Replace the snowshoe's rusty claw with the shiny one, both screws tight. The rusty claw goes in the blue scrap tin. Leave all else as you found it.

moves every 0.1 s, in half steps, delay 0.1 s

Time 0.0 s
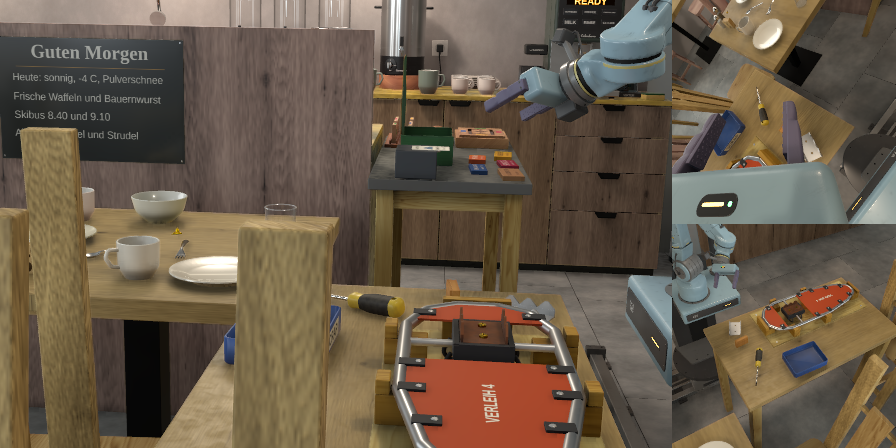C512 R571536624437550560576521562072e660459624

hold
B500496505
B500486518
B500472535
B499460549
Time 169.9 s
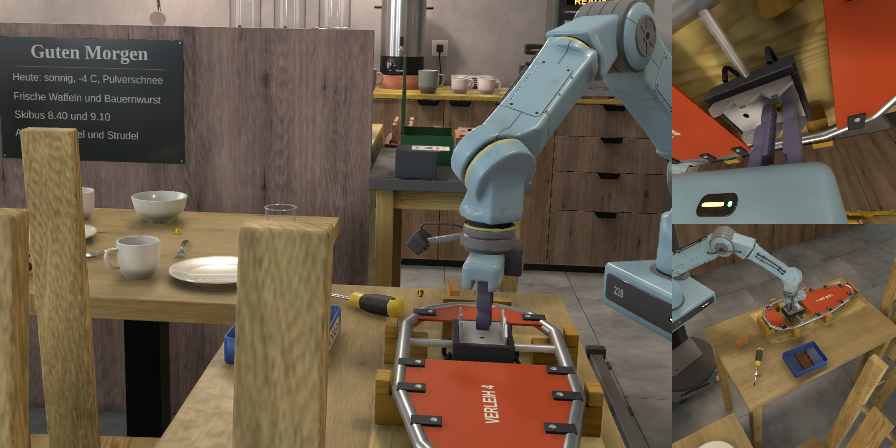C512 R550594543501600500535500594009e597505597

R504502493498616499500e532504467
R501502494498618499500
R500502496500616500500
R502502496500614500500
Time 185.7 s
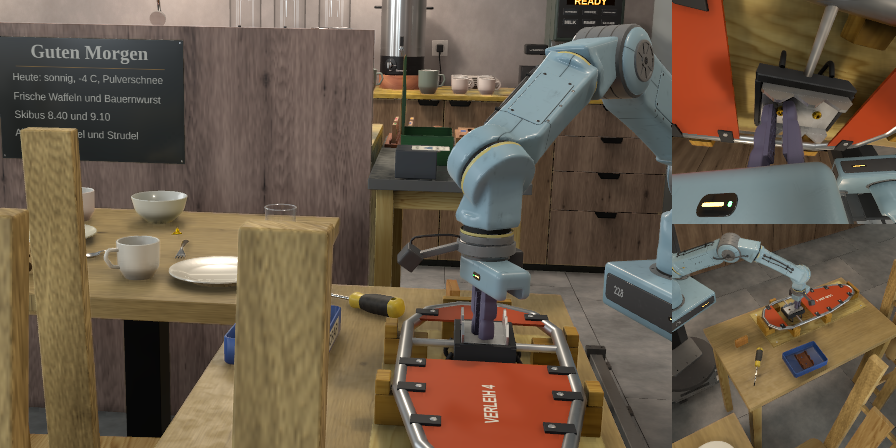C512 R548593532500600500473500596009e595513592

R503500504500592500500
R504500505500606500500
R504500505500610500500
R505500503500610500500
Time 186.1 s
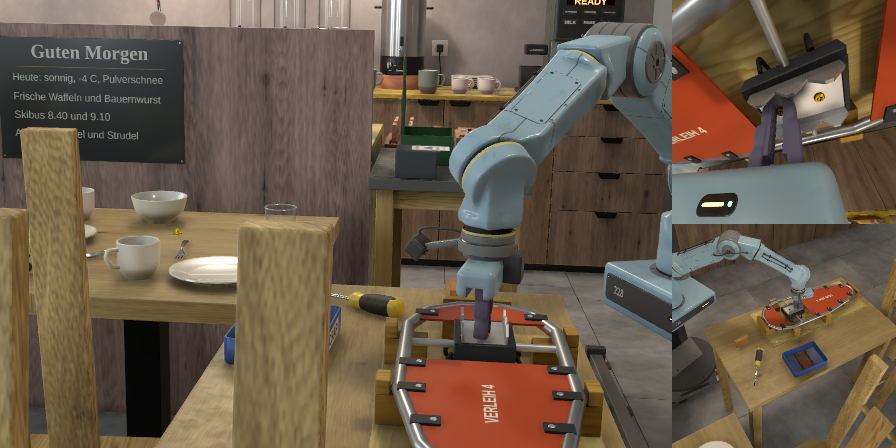C512 R548593533500600500540499592009e598512590

R506500501499614502500e530498477
R505500498499610502500
R505500498500612500500
R505500498498612499500
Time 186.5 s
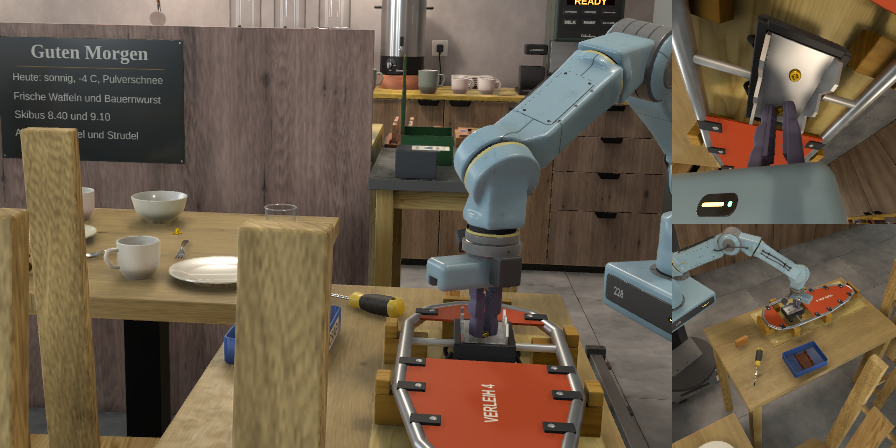C512 R550594533500600501598500520009e605512585

R505500496500610500500e531508475
R505498496500612500500
R504498493500612500500
R501498494500612500500
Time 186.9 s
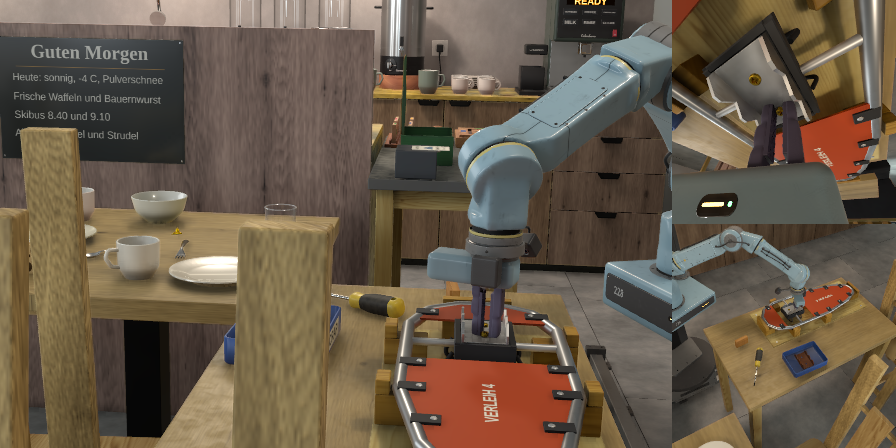C512 R550594532500600501580500440009e610514580

R499498493500612500500
R499498493499612502500e522522475
R498498495497610501500
R498498495498612499500
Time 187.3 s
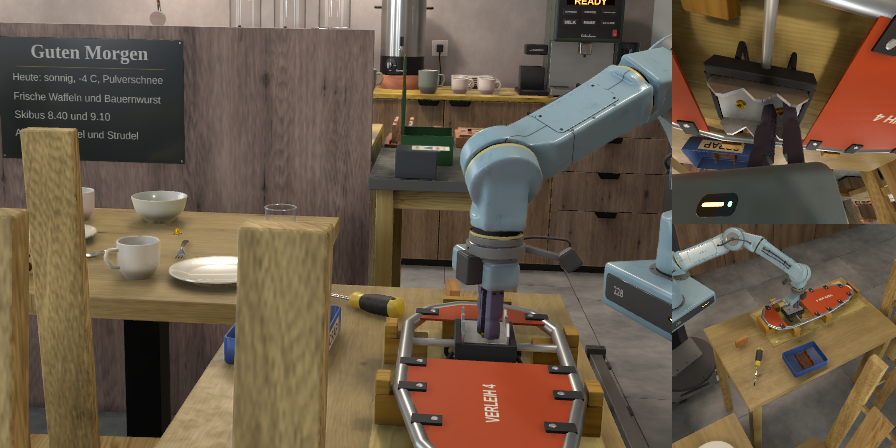C512 R550594531500600500508500400009e615519575

R496498495498610499500
R495498497500610500500e515532479
R494498499498612499500
R494498499498612499500
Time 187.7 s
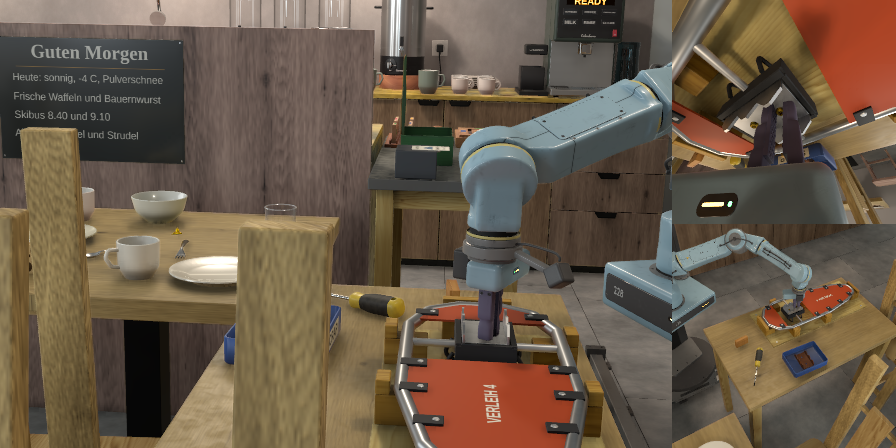C512 R549594530500600501440501420009e617523571

R495498502500612500500
R494498504500612500500
R495498504499612502500
R495498504499612502500e513530484
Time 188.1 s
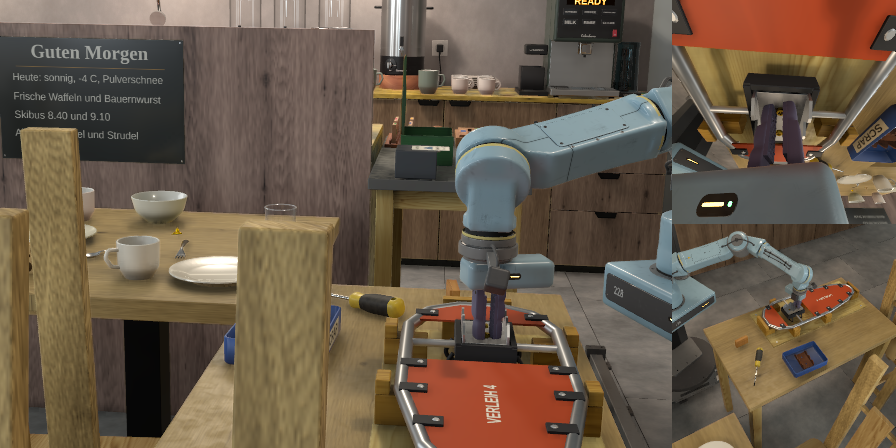C512 R548594531500600501400500503009e619531567

R497498505499612502500
R496498507500608500500
R498498508500604500500
R499498506499570502500
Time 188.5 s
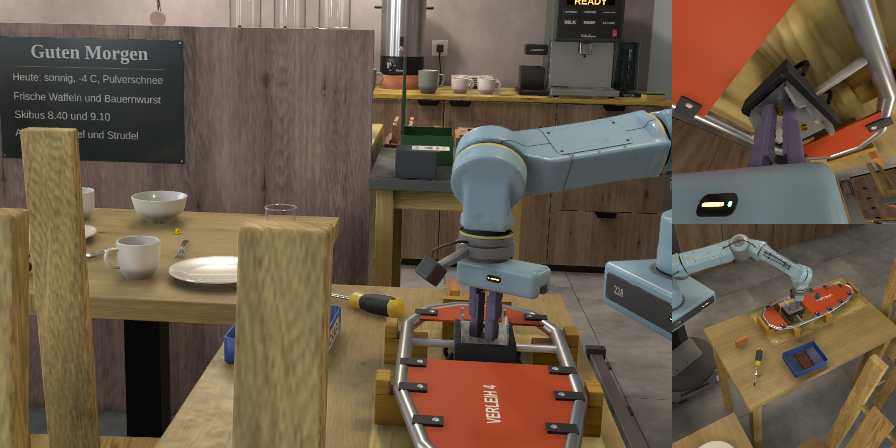C512 R547594532501600501435500576009e620537565

R501498503499524502500
R500498500
R500498500500500500500
hold
R500498500500500500510
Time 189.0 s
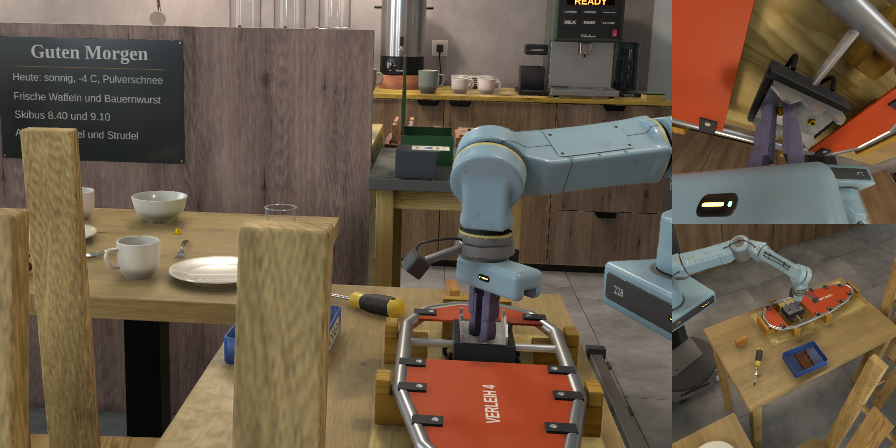C512 R547594532500600501444499583009e621538564

R499498502500500500505
R499498502500484500500
R498500499500440500500e495490504
R498500495500404500500
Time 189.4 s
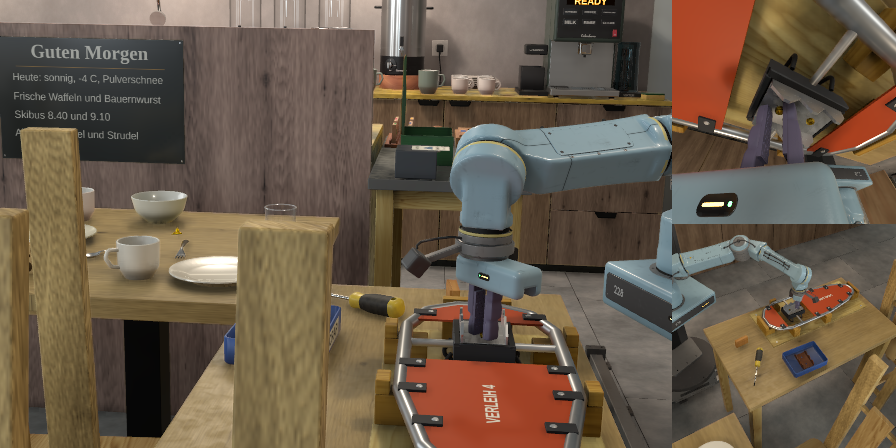C512 R547593532500600501440499580014e621537565

R499502493501392498500
R501500494501386498500
R503500495502388501500
R505498494502390501500e495478511
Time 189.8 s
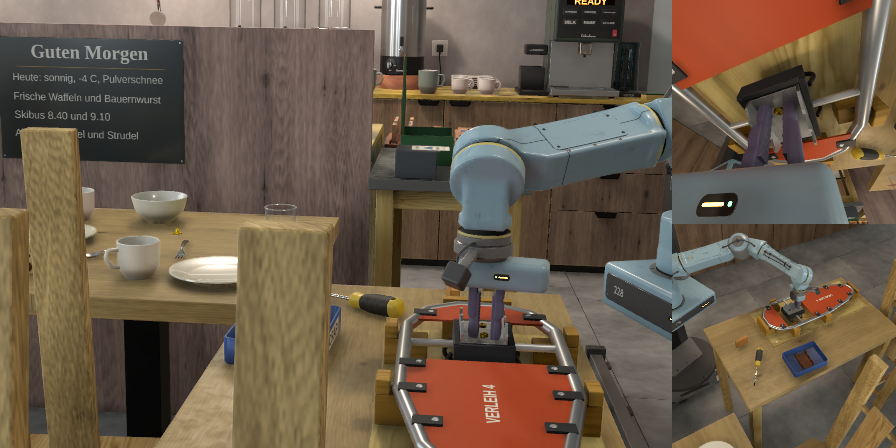C512 R547594531501600500401501514014e618532567

R506498496500390500500
R505500498500388500500
R505500498502390501500
R505500498502388501500
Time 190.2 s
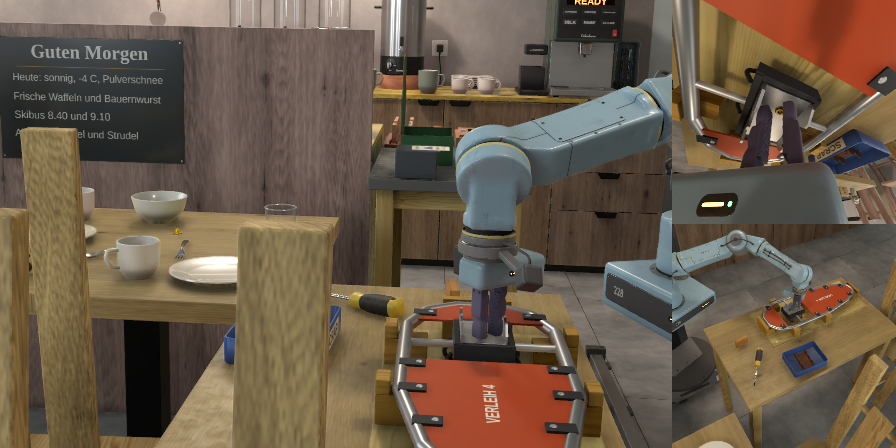C512 R548593530500600500423500436014e617526570

R507500499502388501500
R508498502502390501500e491478513
R507500504503390499500e490482515
R504500505503390499500e486480518
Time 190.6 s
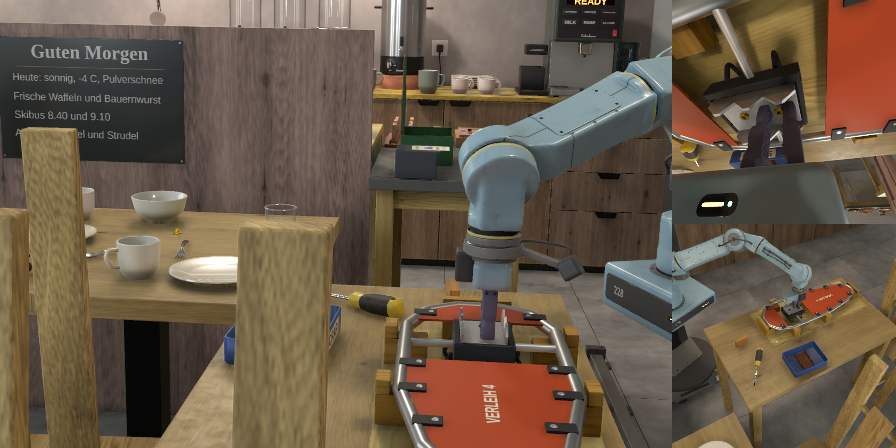C512 R550593530500600500509500400014e614519575

R503500504500390500500
R504500505500388500500
R504502506502388501500
R502500505500390500500
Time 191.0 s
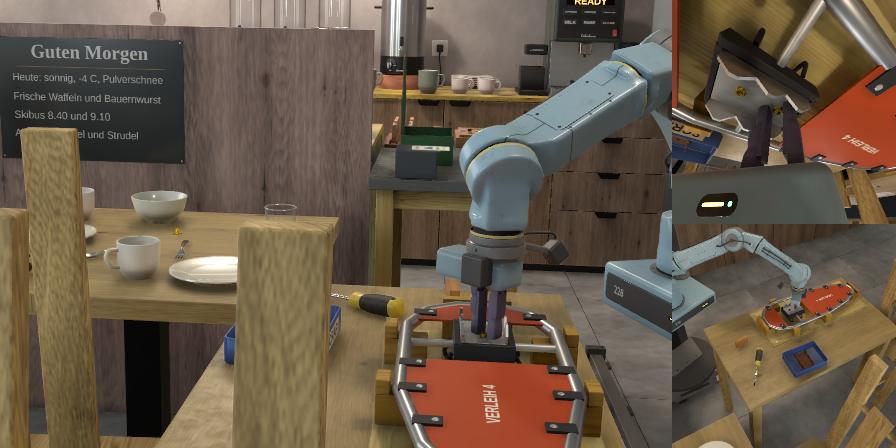C512 R551594531500600500580500440014e610514580

R502500505500388500500
R498498508500390500500e483488520
R499500506502388501500
R497500505502388501500
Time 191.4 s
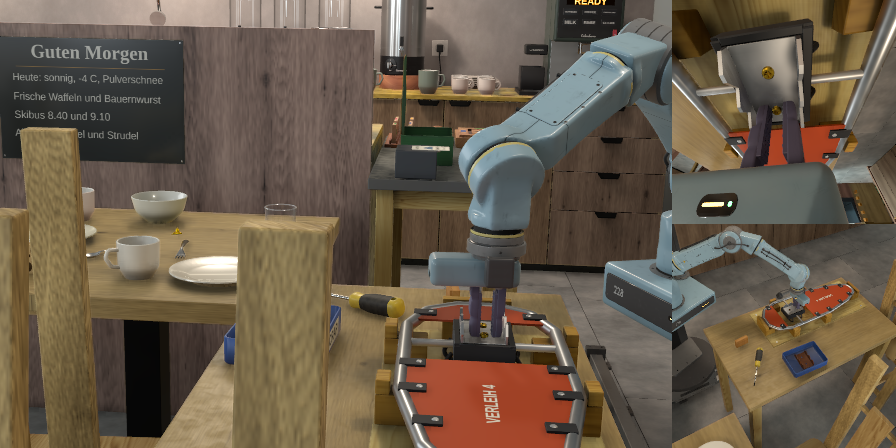C512 R551594532500600500598500520014e605512585

R495500504500390500500
R494500504500390500500
R495500502500390500500
R495500502500390500500
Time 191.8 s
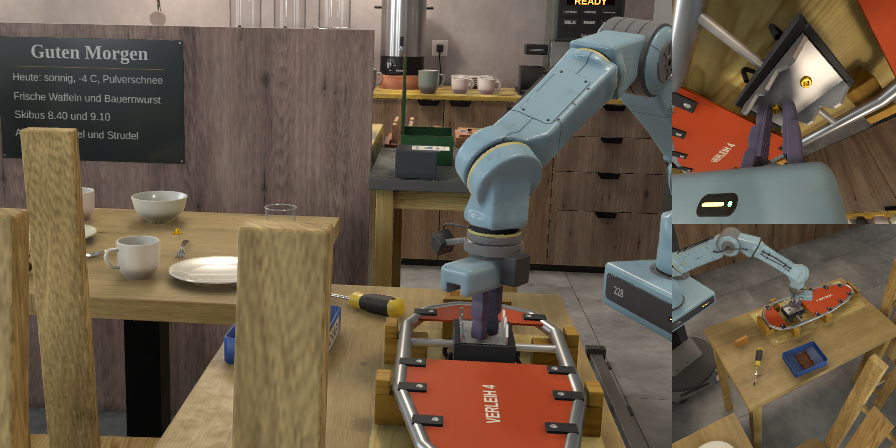C512 R550594533500600500559500580014e601511589

R495500502500392500500
R496502500502400501500e483506511
R496502498502430501500
R500500496501460498500
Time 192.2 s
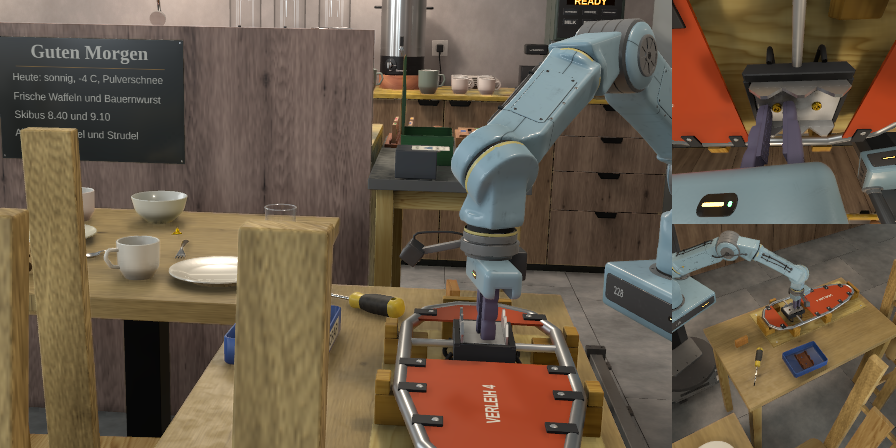C512 R549593533500600500484500599014e596511593

R499498497501482498500
R500500500
hold
hold
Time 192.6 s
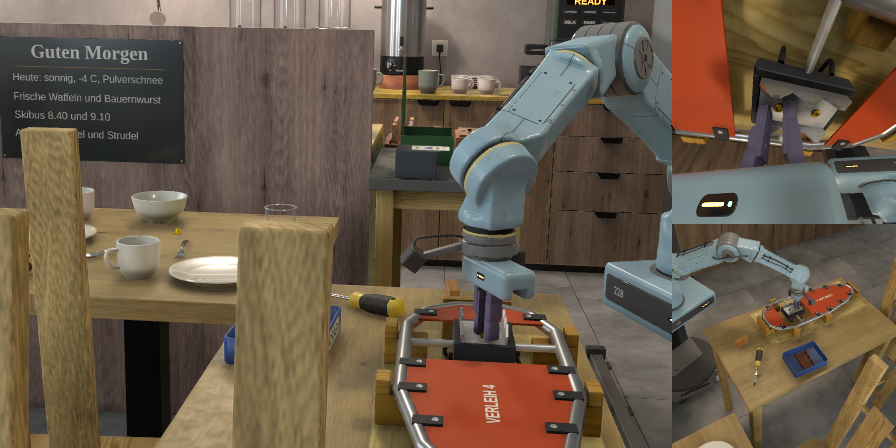C512 R549594533500600501465499594014e595512593

R499500497500500500486
R501498498500502500500
R501500498500514500500
R503500499498534499500
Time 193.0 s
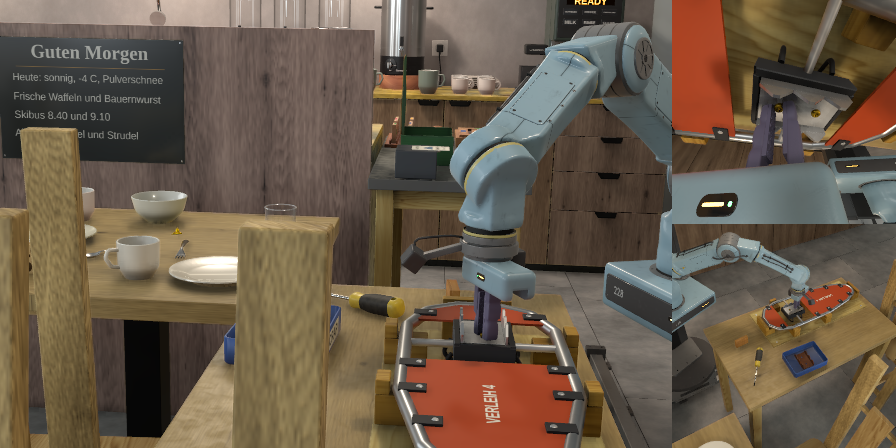C512 R549594533500600501466499594010e595512593

R503500499497566501500
R503500499500596500500
R504500497500608500500
R504498497500612500500e528498476
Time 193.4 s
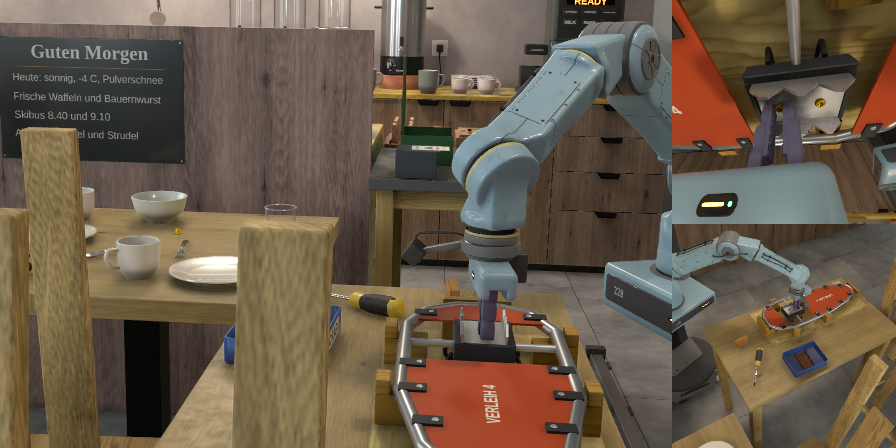C512 R549594533500600500512500599009e597512591

R502498496499614502500
R502498496499610502500
R500498496500610500500
R500498496500612500500
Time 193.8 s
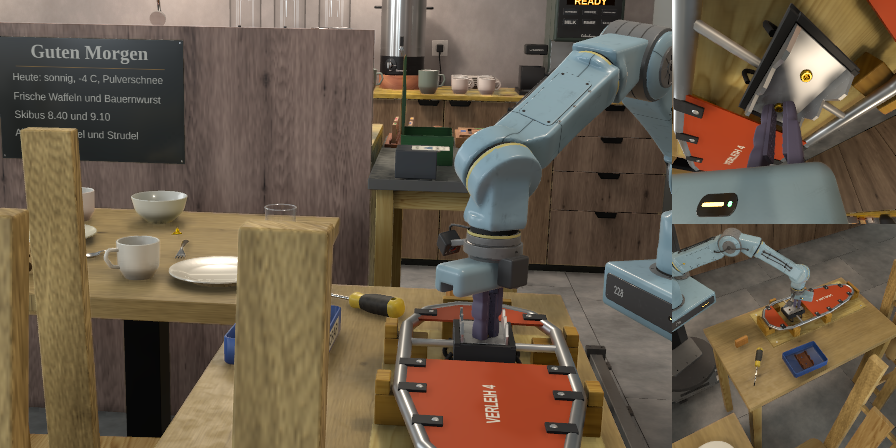C512 R550594532500600500587500549009e604513585

R498498495500614500500
R497498496500612500500e524516474
R497498496500610500500
R497498496500612500500
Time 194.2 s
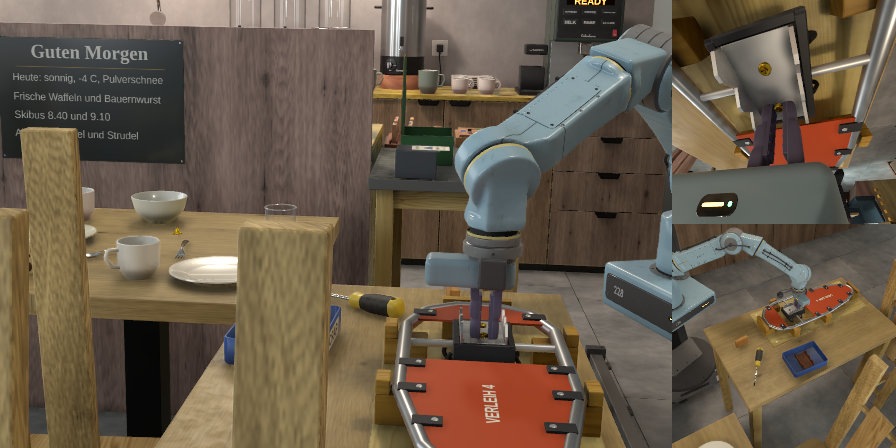C512 R549594531501600500597499477009e607515581

R496498498499612502500
R496498500500610500500
R496498500500610500500
R495498502500612500500e518522478
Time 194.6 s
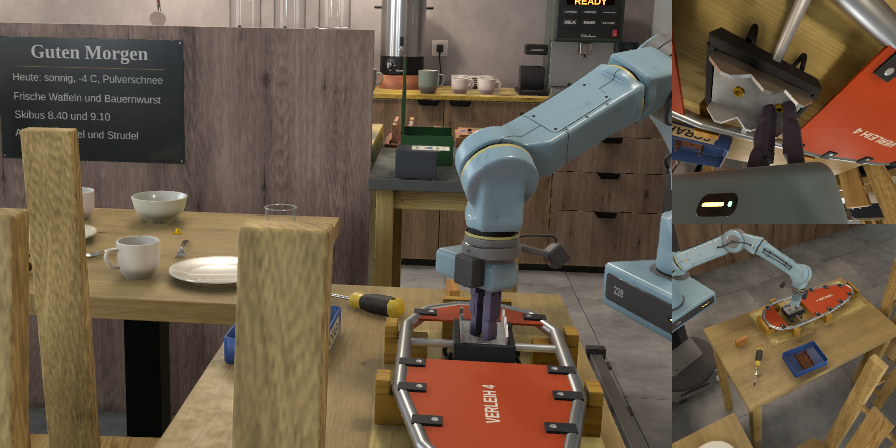C512 R548594530500600500537500407009e612519576

R496498503500610500500
R496498503500612500500
R496498503498610499500
R498498504498612499500
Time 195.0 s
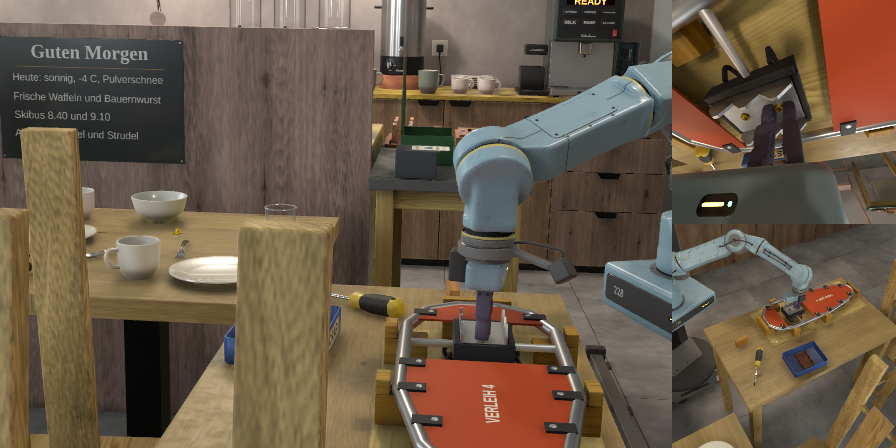C512 R548594531500600501465501406009e614523573

R500498504500610500500e518524482
R499498506500610500500
R500498504498610499500
R499498506497610501500
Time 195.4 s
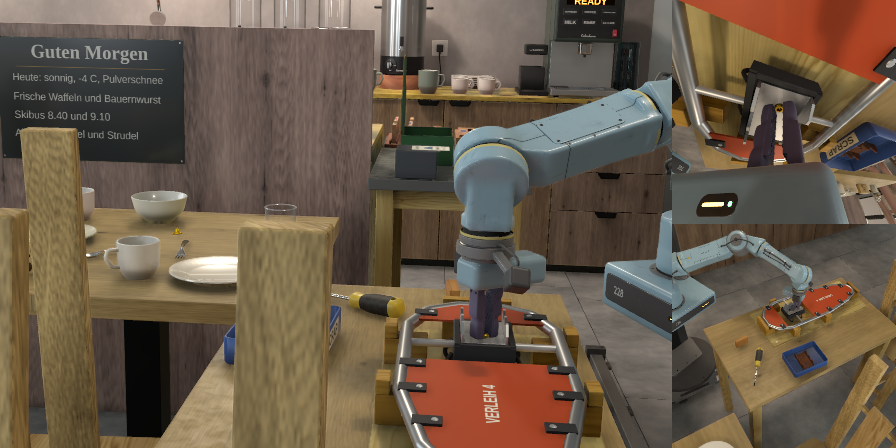C512 R547594532500600501403501474009e618529568

R502498505499612502500e518528482
R503498504500610500500
R505498503500612500500
R505498503498604499500
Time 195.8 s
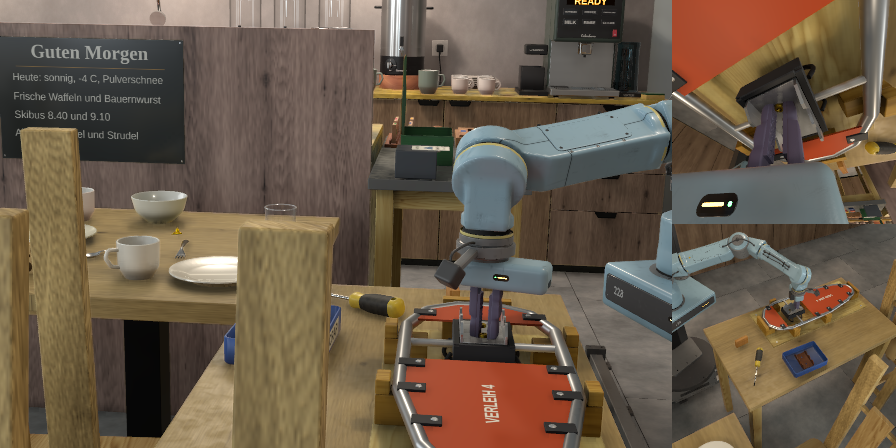C512 R547594533500600501411500546009e621534566

R504498502497564501500
R500498500500524500500
hold
hold
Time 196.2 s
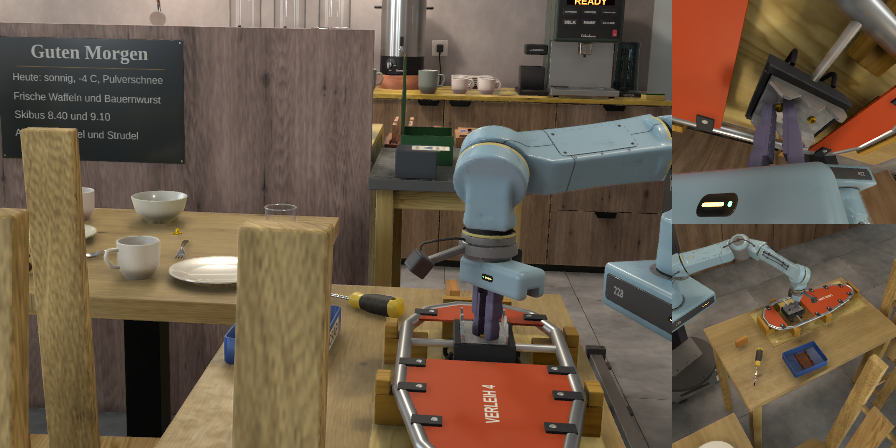C512 R548594533500600500444500583009e622537564

hold
hold
R501496503
hold
hold
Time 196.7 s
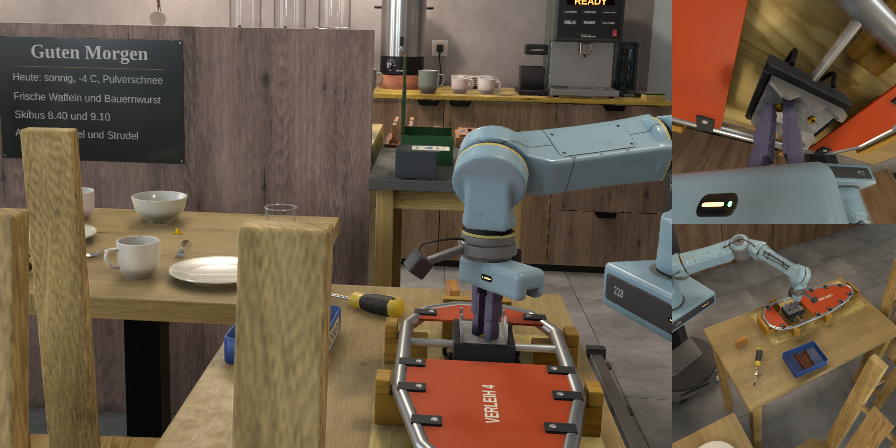C512 R548594533500600500444500583009e622537564

hold
R499496502499500502510
R497496501499492502505
R496498500500454500500e493490505
R494502499503412499500
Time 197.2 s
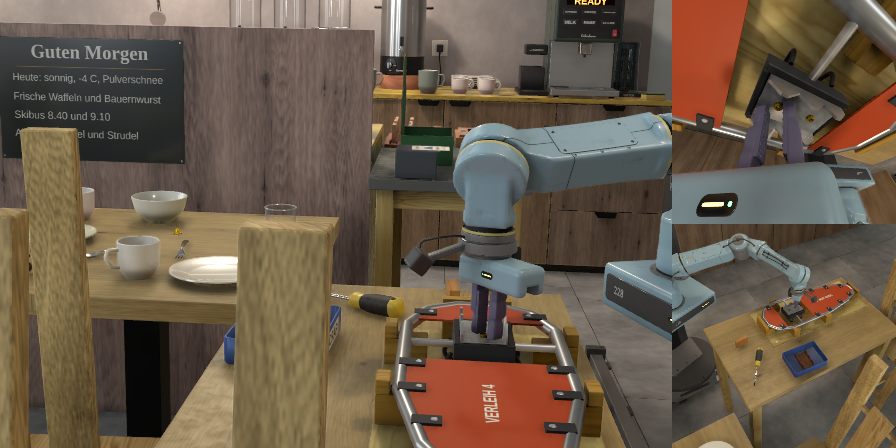C512 R548593533500600500442500581014e623536564

R495500497502392501500
R496500494500388500500e484476514
R496500494501390498500
R499500493503388499500
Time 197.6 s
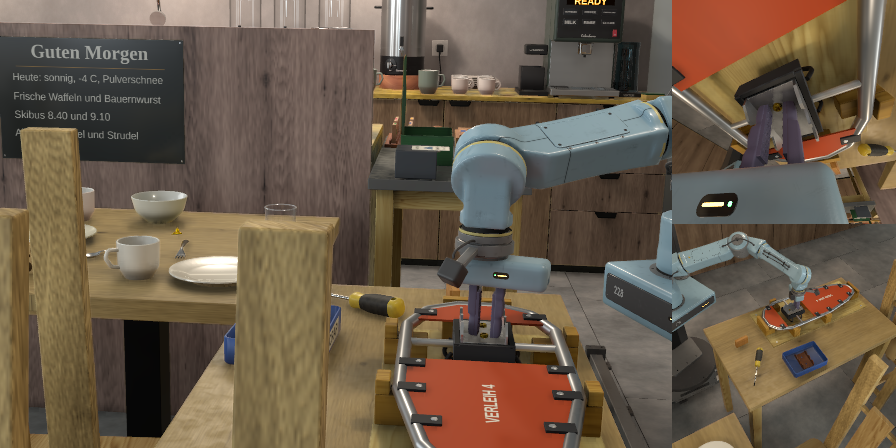C512 R547594532500600500401500511014e618530568

R501498494502388501500
R504500493500386500500
R503500495500388500500e489480512
R503498495502390501500
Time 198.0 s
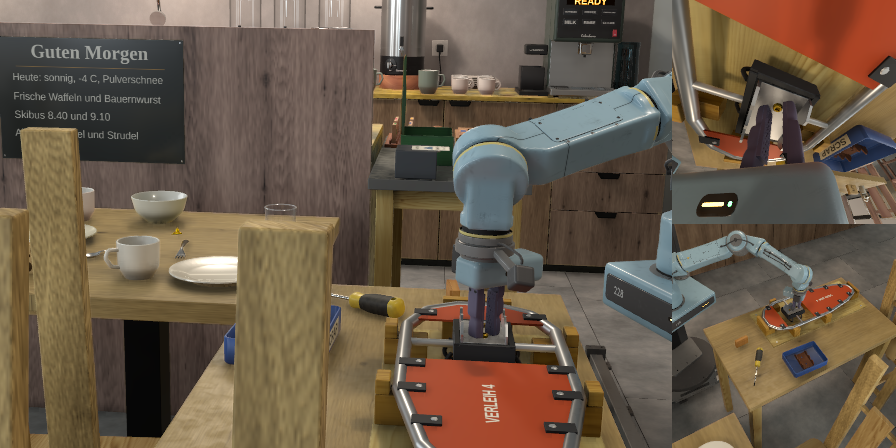C512 R547594531500600500420500440014e616526571

R507500495502390501500
R505500498501390498500
R507500499503388499500
R507500499502388501500
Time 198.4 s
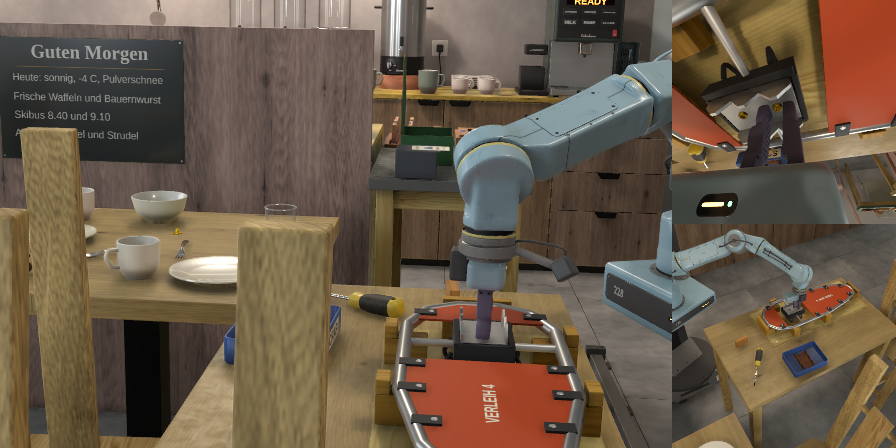C512 R548593530500600500491500400014e613521574

R509500500500388500500
R504500505500388500500e489480517
R506500505500390500500
R506500505502388501500
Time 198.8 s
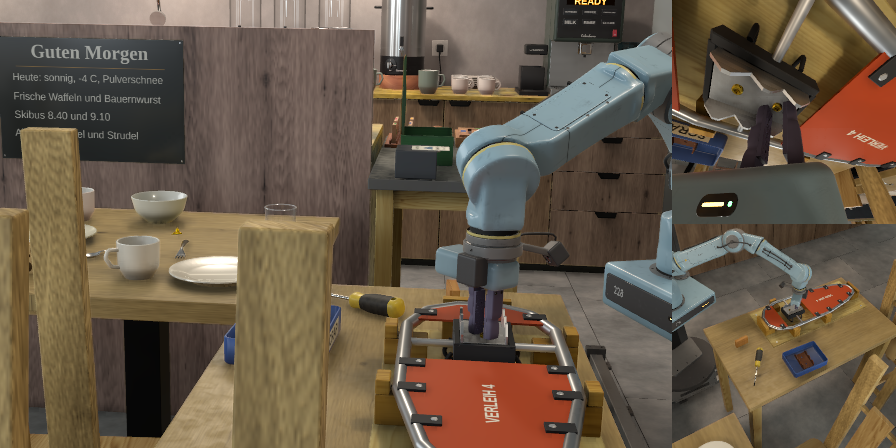C512 R549594530500600500568500427014e610517578

R504500506502386501500
R501500507500388500500
R499498506500390500500
R499500506500390500500
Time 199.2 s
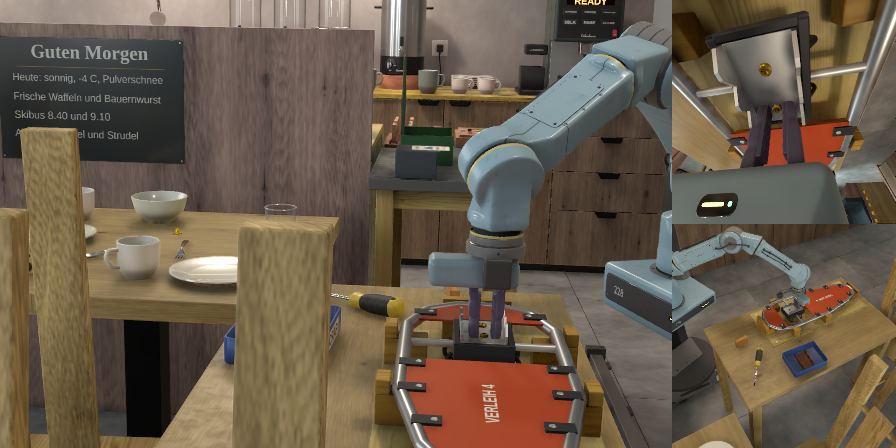C512 R550593532500600500599500513014e605512585

R499502506500388500500e481494520
R496500507502390501500
R495500504502390501500
R492500503500388500500
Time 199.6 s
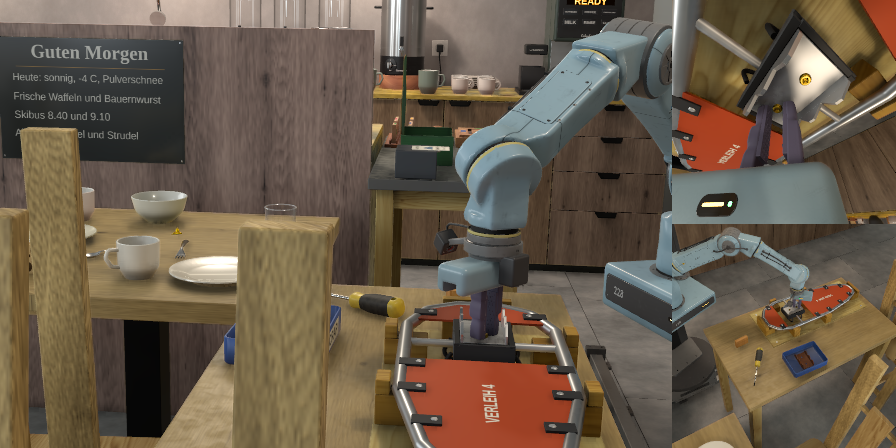C512 R550593533500600501556500583014e600511589

R492500503500392500500
R496500500501398498500
R496500498501422498500
R496500498500452500500
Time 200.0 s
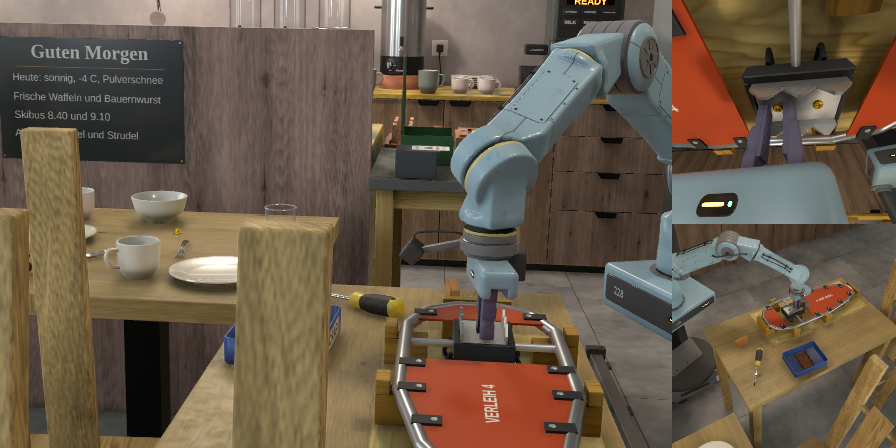C512 R549593533500600500488500599014e596512593

R499500497500478500500
R500500500500494500500
hold
R500500500
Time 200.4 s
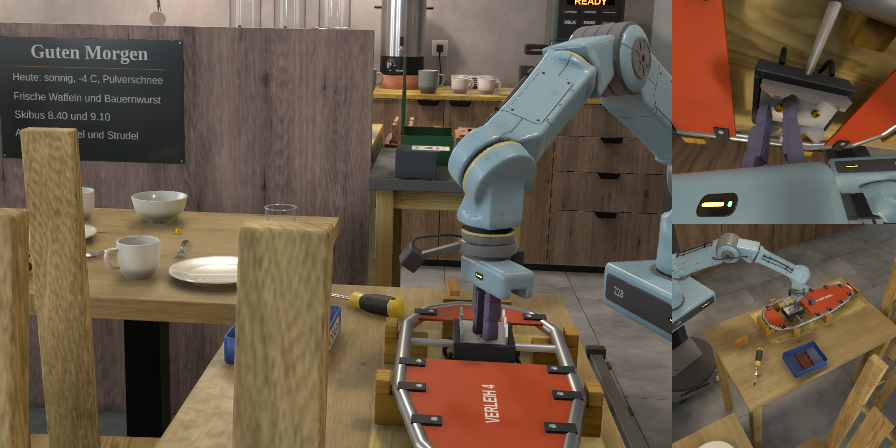C512 R548593533500600500465500594014e594512594

R500500500500500500486
R501502498
R501502498500502500500
R501502498500514500500
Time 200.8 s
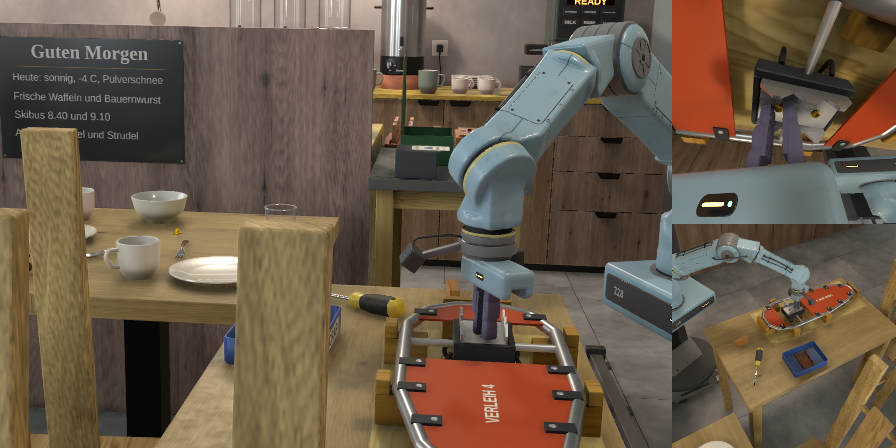C512 R548593533500600500465500594010e594513594

R501504498500530500500
R503504499500562500500
R504502497500594500500e523496481
R504502497500608500500
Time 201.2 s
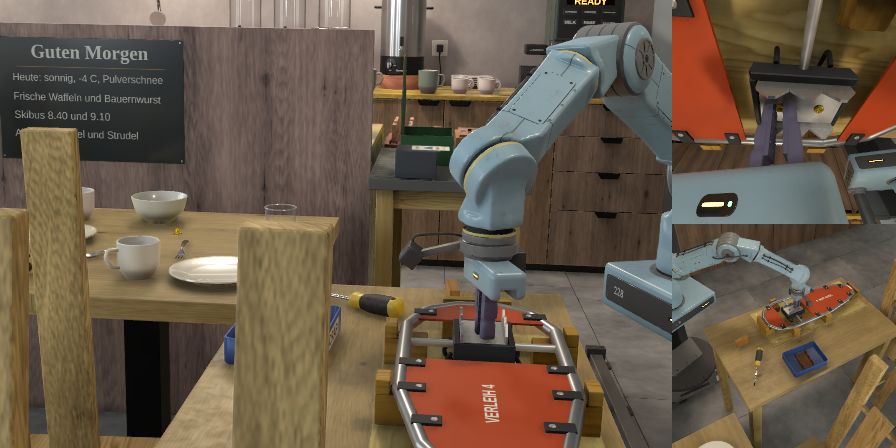C512 R549593533500600500490500600008e596512592

R504502497499610502500
R502502496499610502500
R502502496500612500500
R500502496500612500500e527510473
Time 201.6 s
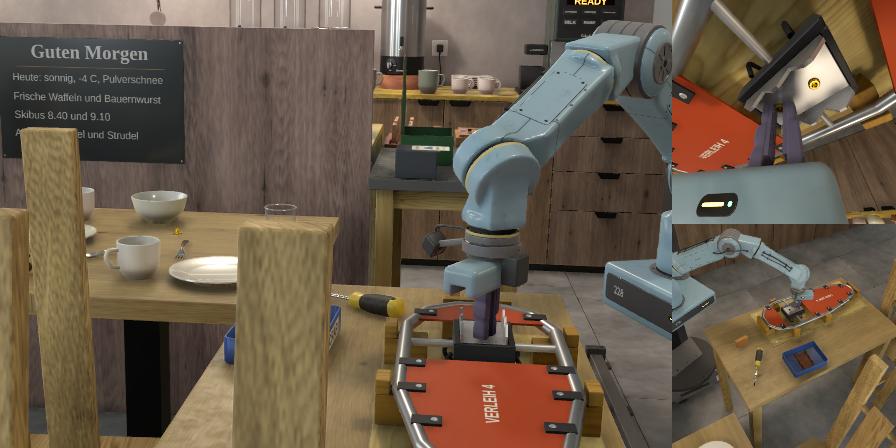C512 R549594532500600500567500575008e601512588

R500502496500612500500
R500502496500612500500
R498502495500610500500
R497502496500610500500
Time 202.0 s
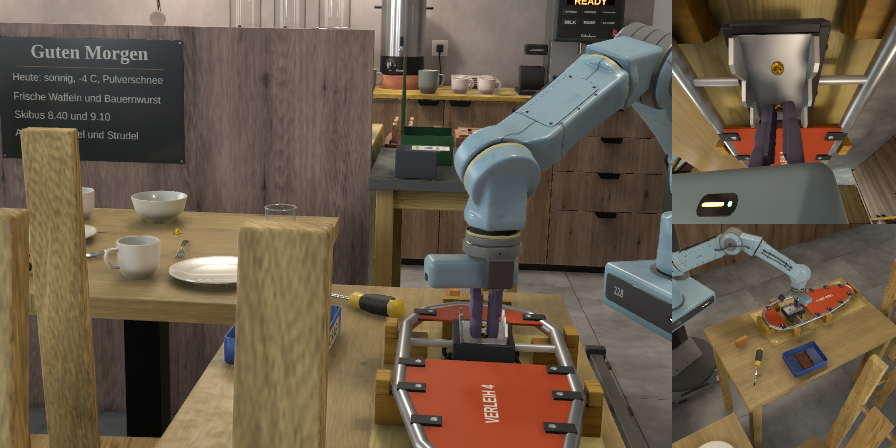C512 R549594531500600500600500499008e606514583

R497502496500610500500
R496502498500610500500e522520475
R496502498500610500500
R496502500500610500500
